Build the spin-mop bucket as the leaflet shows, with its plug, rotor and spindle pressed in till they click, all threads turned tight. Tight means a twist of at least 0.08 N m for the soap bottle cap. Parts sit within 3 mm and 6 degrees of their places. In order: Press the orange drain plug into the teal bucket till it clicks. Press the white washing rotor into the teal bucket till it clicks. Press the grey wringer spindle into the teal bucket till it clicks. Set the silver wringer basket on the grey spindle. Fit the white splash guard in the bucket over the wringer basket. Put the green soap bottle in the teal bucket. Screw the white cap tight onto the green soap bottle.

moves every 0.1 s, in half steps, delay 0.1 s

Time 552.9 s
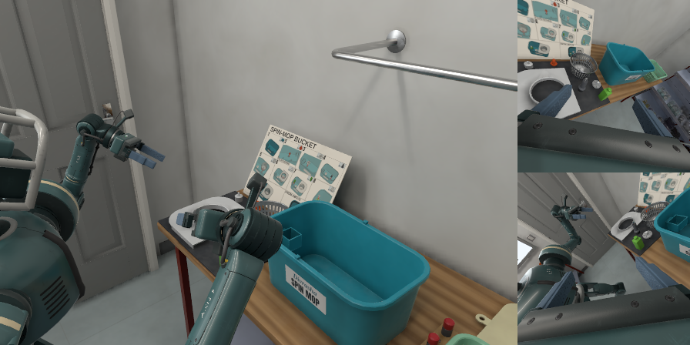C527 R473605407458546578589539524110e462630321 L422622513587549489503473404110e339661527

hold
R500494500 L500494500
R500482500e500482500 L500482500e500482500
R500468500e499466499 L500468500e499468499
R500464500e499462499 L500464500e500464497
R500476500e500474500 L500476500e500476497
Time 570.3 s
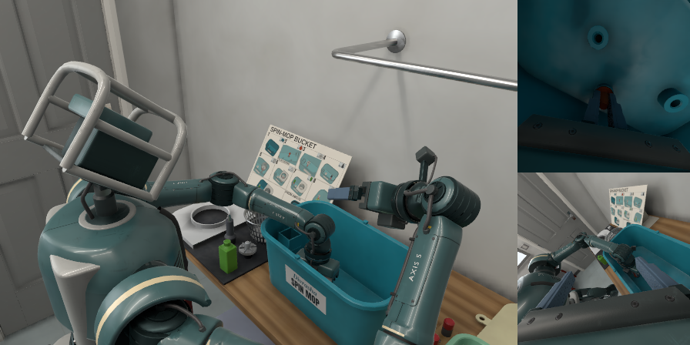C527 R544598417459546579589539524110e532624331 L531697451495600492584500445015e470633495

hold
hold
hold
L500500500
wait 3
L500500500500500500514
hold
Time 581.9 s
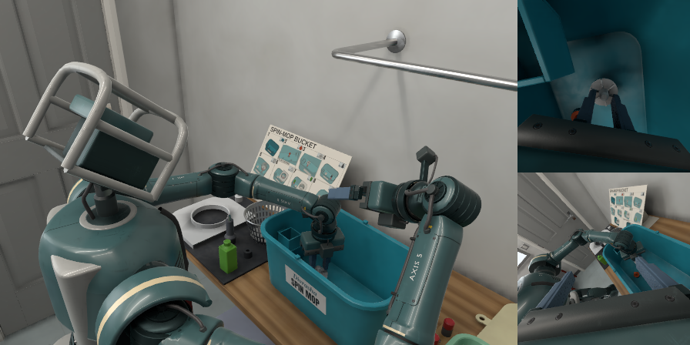C527 R544598417459546579589539524110e532624331 L537685472497599512598500522028e470625496

L499394499
L497378500
L494376503501500499518
L487378510503506486500
L476386518504514473500
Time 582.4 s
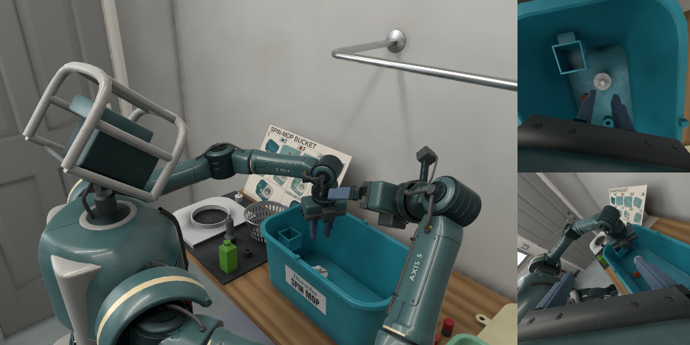C527 R544598417459546579589539524110e532624331 L536654473502599513598496520038e468610498

L462412533507524462500
L454440538510530453500
L446468543515534450500
L441486543518538453500e383508590
L429506546524540462500e376522580
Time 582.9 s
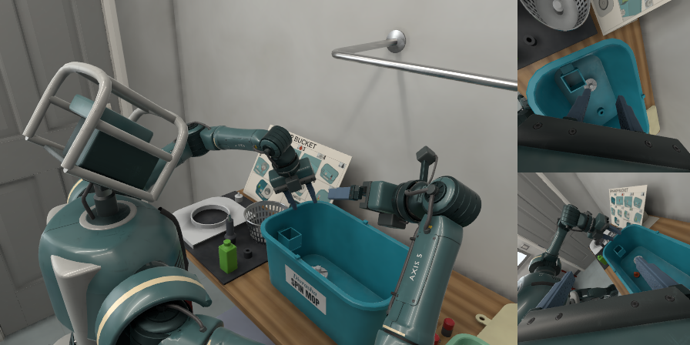C527 R544598417459546579589539524110e532624331 L524640483545588517589456491046e443606523

L420520550531540472500e373528566
L407534557535538493500
L397540561540532514500
L394544561538522535500
L394546561536516547500
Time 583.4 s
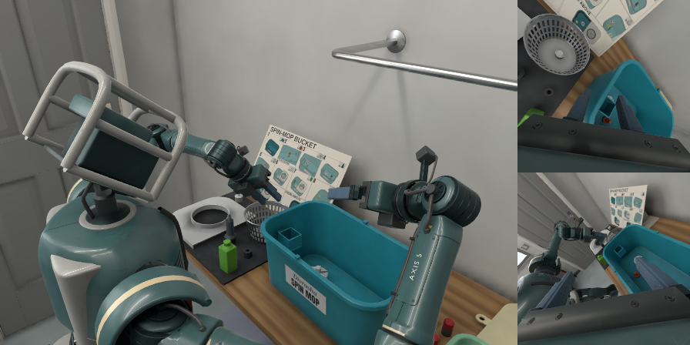C527 R544598417459546579589539524110e532624331 L499647498553580526579464451046e414611534

L394548564530514549500
L393552566524514544500
L400558561514510531500
L414562556506508520500
L444558540
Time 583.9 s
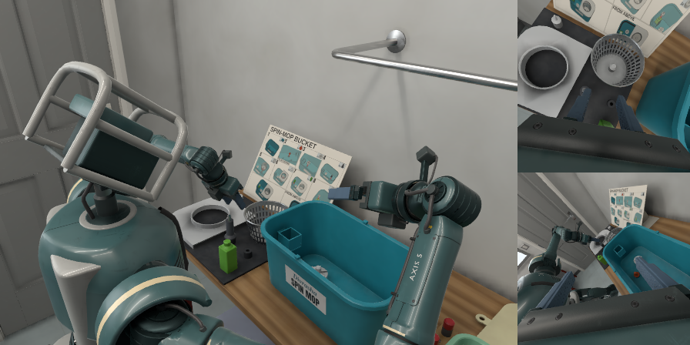C527 R544598417459546579589539524110e532624331 L473662515530588537578499438046e393617535

L475548523
L493528510
hold
hold
hold
L503522503
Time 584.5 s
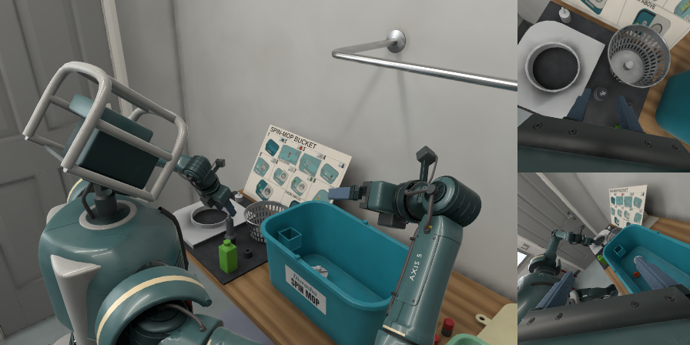C527 R544598417459546579589539524110e532624331 L470668518530588537578500437046e387619534

L504544504e503506500
L506562508e507508501
L509566511
L507560510
L504544507
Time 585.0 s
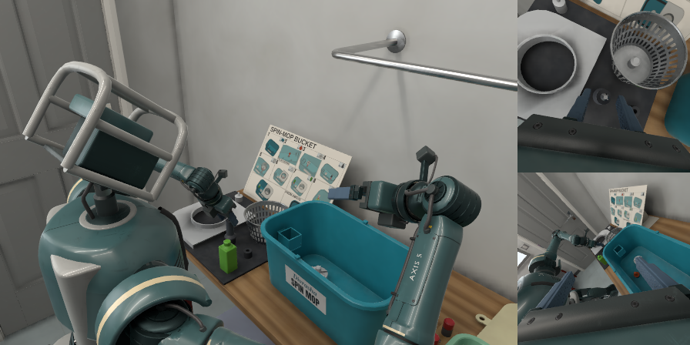C527 R544598417459546579589539524110e532624331 L471682520529588537578500437046e389622534

L503522503
hold
hold
L499500499500500500460
L500500500500500500460
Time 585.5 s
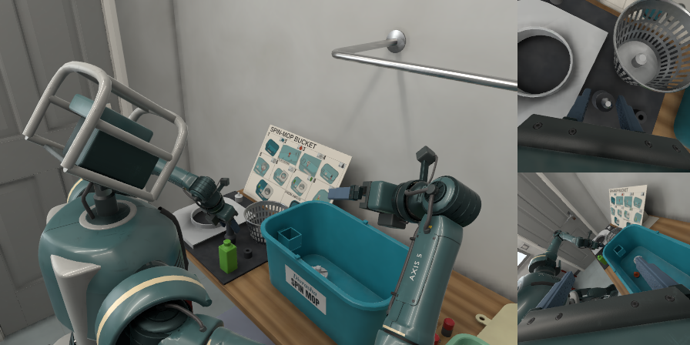C527 R544598417459546579589539524110e532624331 L472686520530588537578500437045e390623535

L500500500500500500460
L500500500
hold
hold
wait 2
L500480500
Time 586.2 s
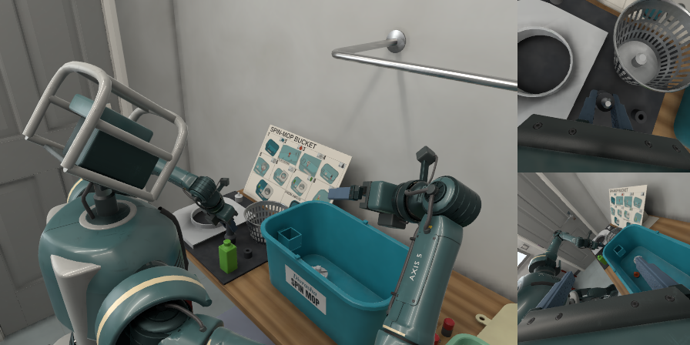C527 R544598417459546579589539524110e532624331 L471686520530588537578500437025e390623535

L500456500
L500432500
L500412500
L500392500
L500380500e501464499
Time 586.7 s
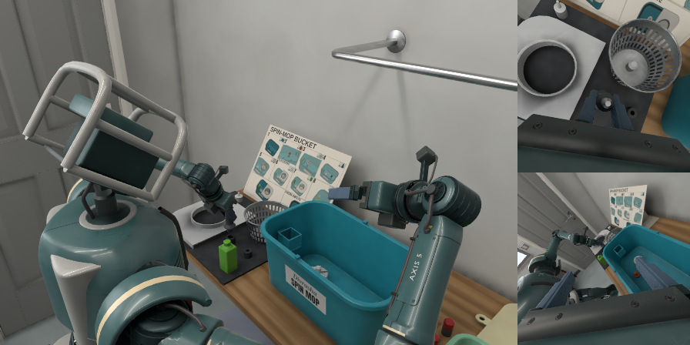C527 R544598417459546579589539524110e532624331 L472670520530588536578500437025e388619534

L506374494500502500500
L516374487501504499500
L535386470501510496500
L555402453503518492500
L577432433503526486500e572454495
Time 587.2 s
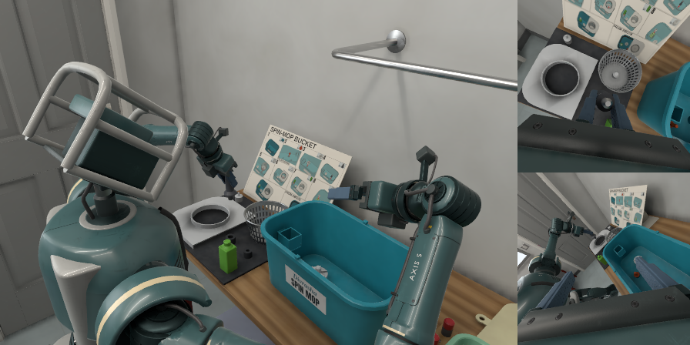C527 R544598417459546579589539524110e532624331 L477638516534587535574498433025e398608534

L594464419501534484500
L601496415501538484500
L603516413501540484500
L601526412501540487500
L599528412501540490500e585502480
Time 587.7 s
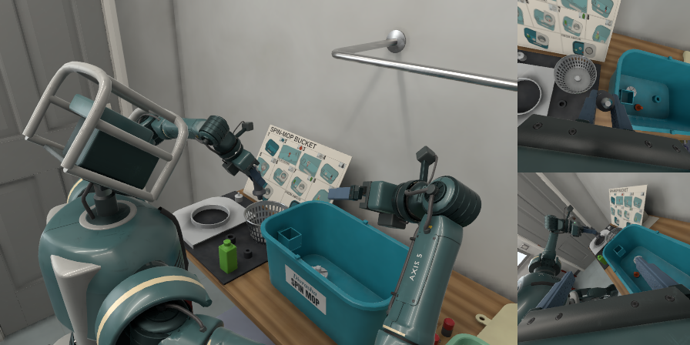C527 R544598417459546579589539524110e532624331 L501633494554581523549492413025e420603532

L596530412503536494500
L596532412504534499500
L596534412506534503500
L594534413507534507500
L593534415507532510500
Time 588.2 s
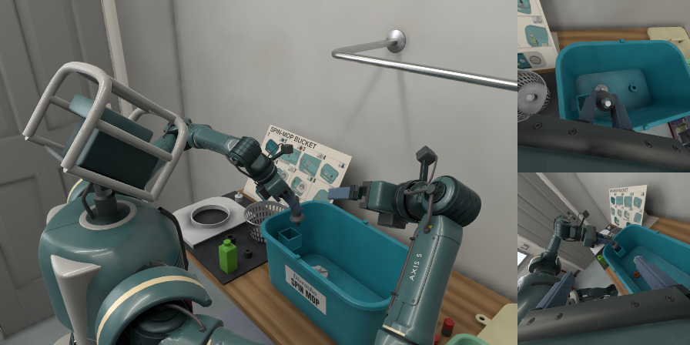C527 R544598417459546579589539524110e532624331 L526641470559580507518495402025e446604520

L593536415507532510500
L590542415506530511500
L589548419503528511500
L583562425501524510500
L575576433501518507500
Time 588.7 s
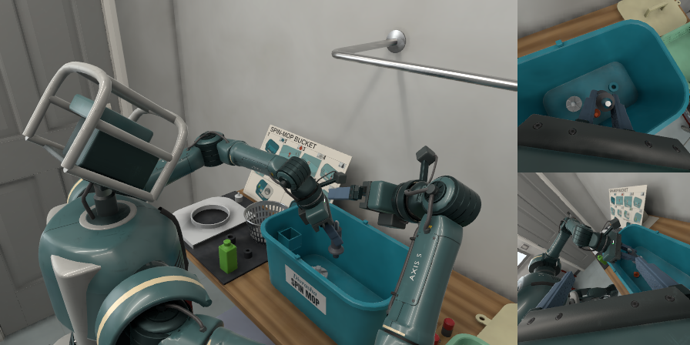C527 R544598417459546579589539524110e532624331 L550651448550586495491500400025e468610499

L561594447500510503500
L544604464500504500500
L523592483
L508566497
L501536504500500500500
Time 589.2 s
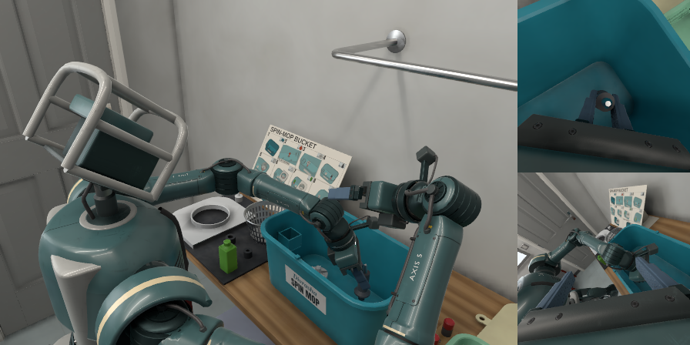C527 R544598417459546579589539524110e532624331 L562674437548587492485500401025e475622487

L500514503
hold
hold
L497518503
L497532506
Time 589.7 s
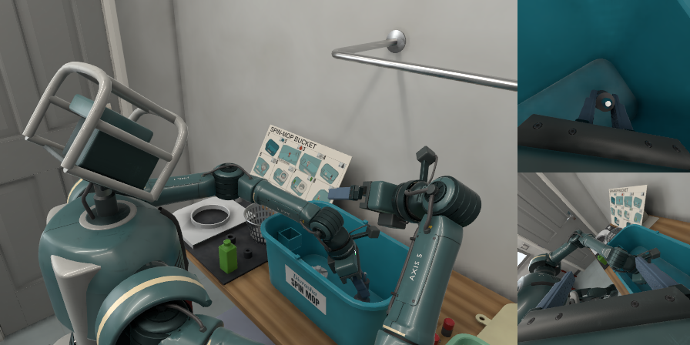C527 R544598417459546579589539524110e532624331 L562677437548588492485500401025e475624487

L499538504
L500532503
L500530500
L500530500e500508497
L499526501
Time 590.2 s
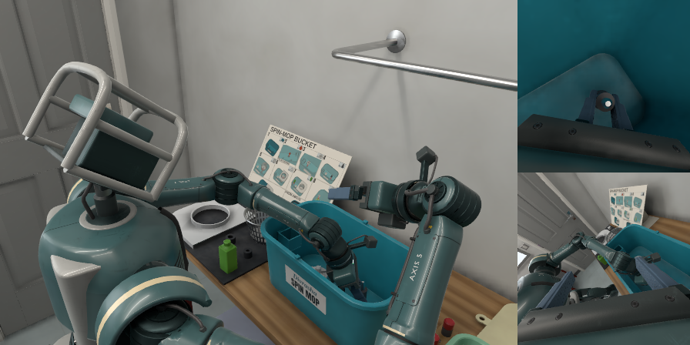C527 R544598417459546579589539524110e532624331 L561686438548588492485499401025e475628486

L499520501
L496526501
L496532501
L496534501
hold
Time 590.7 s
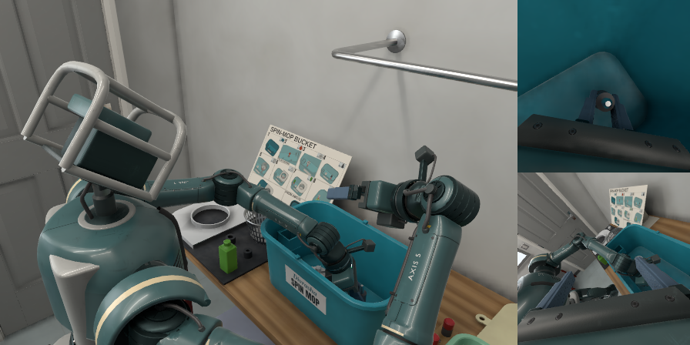C527 R543598417459546579589539524110e532624331 L561687438549587492485500401025e475628487

hold
L496520501
L497510500
L497504500
L497498500
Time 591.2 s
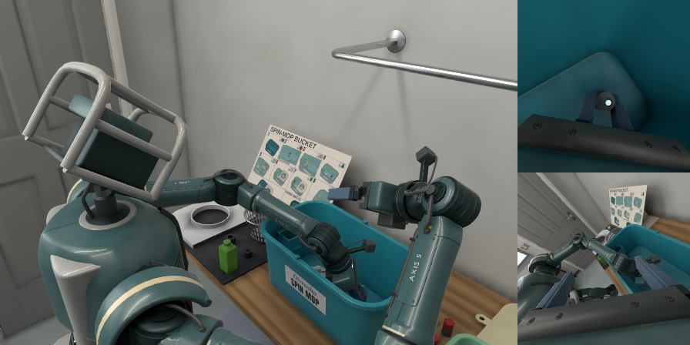C527 R544598417459546579589539524110e532624331 L561687438549587492485500401025e475628487

hold
hold
L500498500500500503516
hold
hold
hold
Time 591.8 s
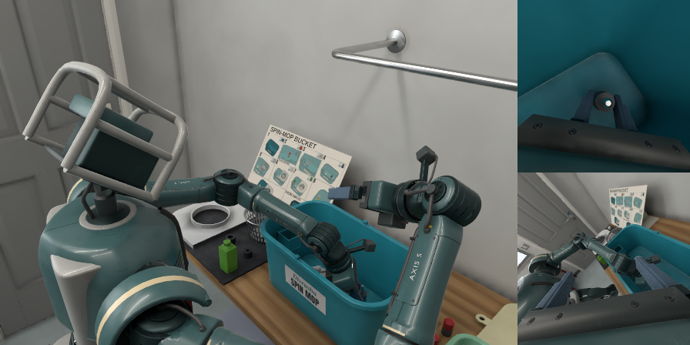C527 R544598417459546579589539524110e532624331 L561687438548587492484499401041e475628487

hold
hold
L493476501
L487448501
L483414503
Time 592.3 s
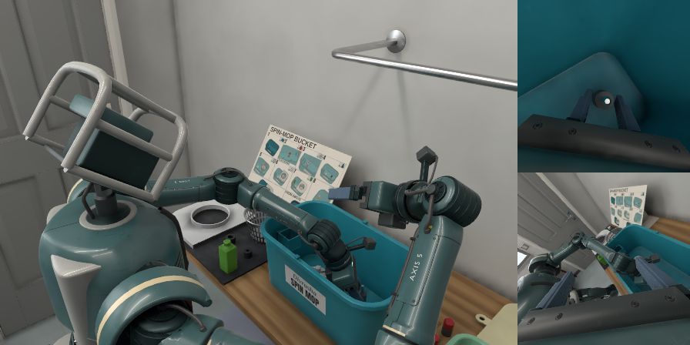C527 R544598417459546579589539524110e532624331 L560682438548587492485500401041e474625488

L479394502
L475380506
L472378509500500500490
L465380521
L458390537497498500500
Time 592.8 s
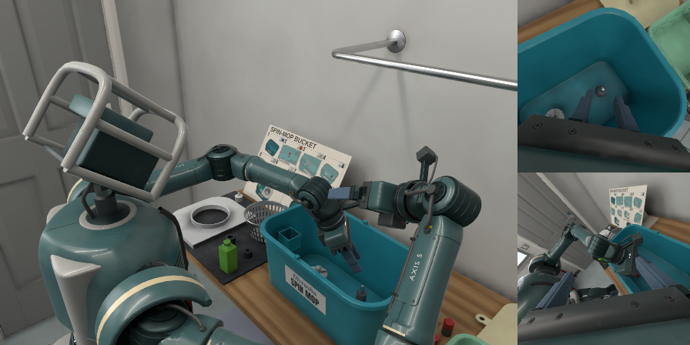C527 R544598417459546579589539524110e532624331 L553651440548587492485500401031e470609495

L448412561496496499500
L442436584494494497500
L440468601493492496500
L441494608490492493500
L441518611491490492500
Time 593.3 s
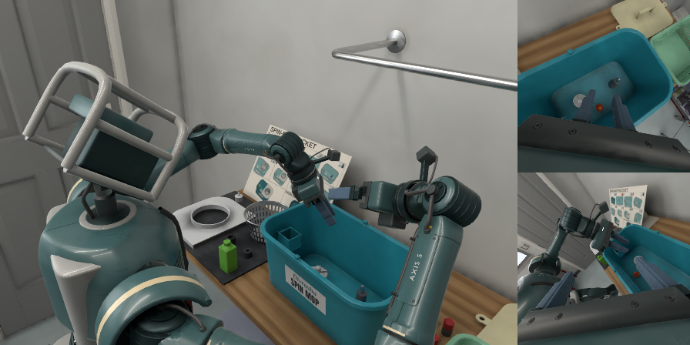C527 R544598417459546579589539524110e532624331 L538637462552585490490494401031e453605515

L443528612491490492500e399530577
L444532611491490492500
L444530611491490492500
L444532611491490492500
L445530609491490492500
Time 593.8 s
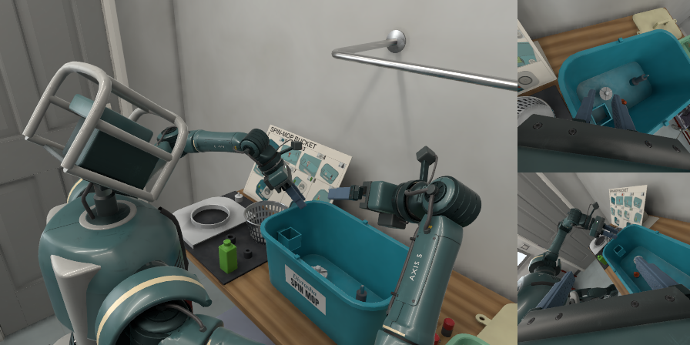C527 R544598417459546579589539524110e532624331 L523644492561579489499487401031e424615532

L444530611491490492500
L444530611491490492500
L445530612491488492500
L447530611493488493500
L445534609494490492500
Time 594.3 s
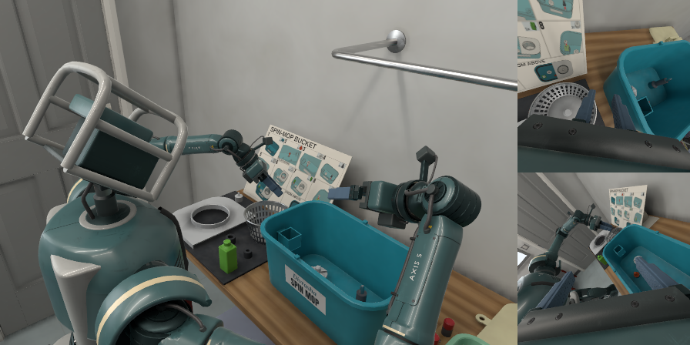C527 R544598417459546579589539524110e532624331 L509652521568573489507479403031e397622536

L445536609496492493500
L451544606
L459552595499498499500e469502494
L478554565499498499500
L493546535
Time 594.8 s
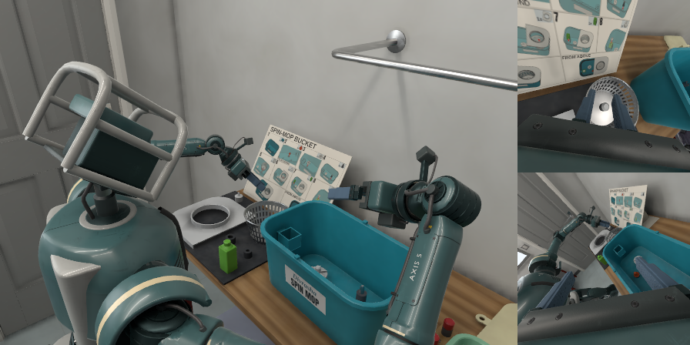C527 R544598417459546579589539524110e532624331 L498664547571570490511476404031e386624534

L500530511
hold
hold
hold
L506516500
L508534500
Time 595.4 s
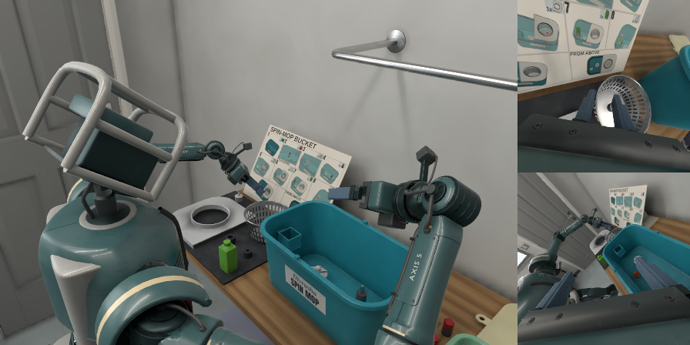C527 R544598417459546579589539524110e532624331 L498668548571570490511476404031e386626534

L514552500
L518554499
L516548499
L510534499
L504518499
